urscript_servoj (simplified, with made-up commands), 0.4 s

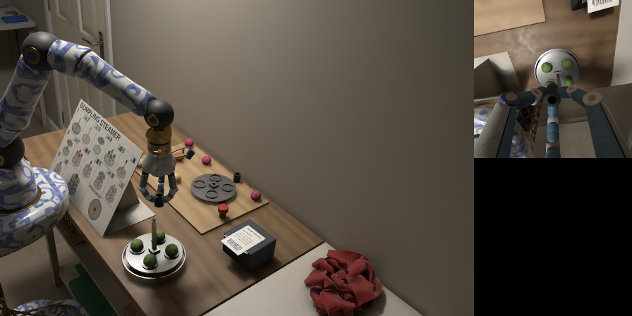R joints 38 21 -17 94 7 65 73, 349 -361 1085, 0 0 -100, -64 -77 0, 20, tips 0 -18 146, 15 8 146, -16 9 146. Torso joints 578. Base. Camera -181 -1222 1861, 58 62 -53, 77 -64 9
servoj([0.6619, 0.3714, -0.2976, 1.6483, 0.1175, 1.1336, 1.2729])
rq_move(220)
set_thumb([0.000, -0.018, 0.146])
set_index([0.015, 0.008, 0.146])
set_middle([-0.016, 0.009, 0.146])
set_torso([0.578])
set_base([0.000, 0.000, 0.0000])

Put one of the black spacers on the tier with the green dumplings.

servoj([0.7055, 0.3590, -0.3174, 1.6527, 0.1155, 1.1467, 1.2121])
rq_move(246)
set_thumb([0.000, -0.011, 0.143])
set_index([0.005, 0.003, 0.141])
set_middle([-0.007, 0.004, 0.141])
